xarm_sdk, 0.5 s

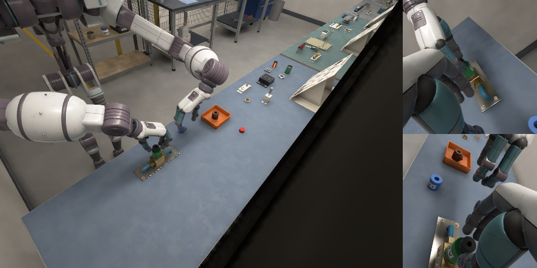R 751 65 128, 1 0 -100, 22 98 0, 33, tips 22 31 153, 33 84 154, 9 85 154. L 747 244 165, 1 0 -100, 0 100 0, 52, tips 21 -22 153, 30 -94 155, 6 -94 155. Camera 1213 -183 804, -43 50 -75, 68 73 9
right.set_servo_cartesian([751.1, 64.6, 128.3, -179.8, 0.5, 167.2])
right.set_gripper_position(235)
right.move_thumb(21.5, 31.3, 152.8)
right.move_index(33.2, 84.2, 154.1)
right.move_middle(9.3, 85.0, 153.9)
left.set_servo_cartesian([747.0, 243.7, 164.8, -180.0, 0.5, -179.9])
left.set_gripper_position(373)
left.move_thumb(21.3, -21.7, 153.1)
left.move_index(29.7, -94.3, 154.7)
left.move_middle(5.8, -94.4, 154.7)

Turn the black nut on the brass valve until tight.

right.set_servo_cartesian([752.1, 65.4, 126.8, -179.7, -0.1, 214.3])
right.set_gripper_position(238)
right.move_thumb(21.4, 31.4, 152.8)
right.move_middle(9.3, 85.6, 154.2)
left.set_servo_cartesian([747.4, 244.2, 165.1, -179.9, 0.5, -179.9])
left.set_gripper_position(372)
left.move_thumb(21.1, -22.4, 153.1)
left.move_middle(5.6, -94.7, 154.8)
